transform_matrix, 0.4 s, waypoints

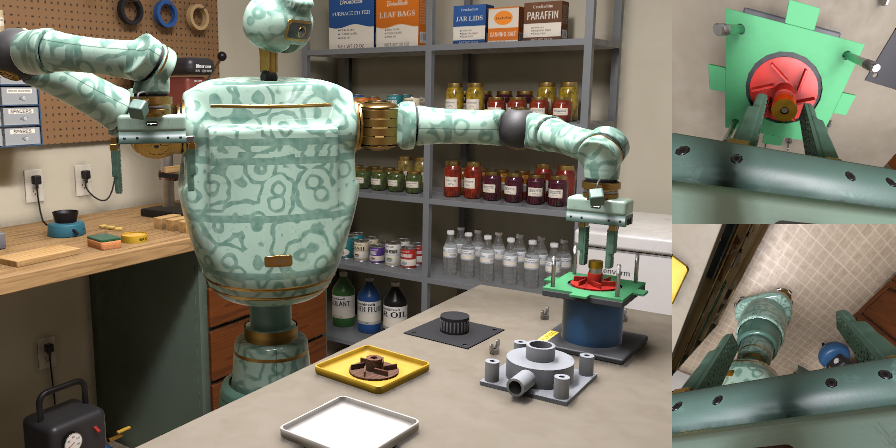R 362 -242 332, 0 0 -100, 0 -100 0, 110. L 428 573 171, 0 -1 -100, -76 -65 1, 38. Base. Camera 1687 -214 493, -96 21 -18, 22 98 0
right matrix: 1.000 0.000 -0.001 0.362 0.000 -1.000 0.000 -0.242 -0.001 0.000 -1.000 0.332; gripper: 0.110
left matrix: 0.647 -0.762 0.000 0.428 -0.762 -0.647 -0.008 0.573 0.006 0.005 -1.000 0.171; gripper: 0.038
base: 0.000 0.000 0.000

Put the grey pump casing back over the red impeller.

right matrix: 1.000 0.000 0.000 0.362 0.000 -1.000 0.000 -0.242 0.000 0.000 -1.000 0.332
left matrix: 0.652 -0.758 -0.001 0.428 -0.758 -0.652 -0.008 0.573 0.006 0.006 -1.000 0.174
